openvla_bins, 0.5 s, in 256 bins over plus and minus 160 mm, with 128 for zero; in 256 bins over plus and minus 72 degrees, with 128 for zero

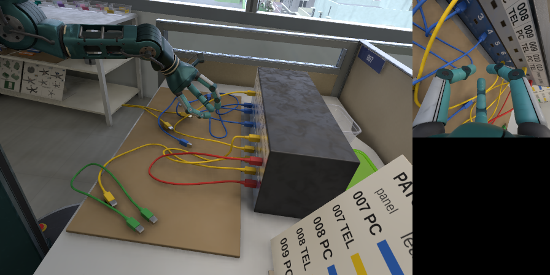R 13 -81 725, 68 69 24, 8 25 -97, 24, tips 0 -20 153, 18 10 153, -18 10 152. Base. Camera 442, 7 -82 -57

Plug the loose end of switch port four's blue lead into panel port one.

57 143 113 133 139 157 41 128 128 128 128 128 128 128 128 128 128 128 128
